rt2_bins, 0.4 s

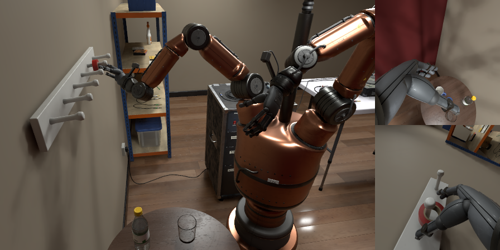R 407 -670 1396, 57 -68 46, -69 -70 -19, 81, tips 13 -10 103, 20 89 104, 5 89 105, -8 34 55. L 451 2 1376, 29 -73 -61, -77 -56 31, 81, tips 13 10 103, 18 -89 104, 3 -89 105, -11 -90 102. Camera 1058 247 1700, -71 -52 -48, -59 81 0

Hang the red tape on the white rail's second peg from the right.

0 89 170 121 144 142 129 0 128 128 128 128 128 128 128 128 128 128 128 128 128 128 128 128 128 128 0 128 128 128 128 128 128 128 128 128 128 128 128
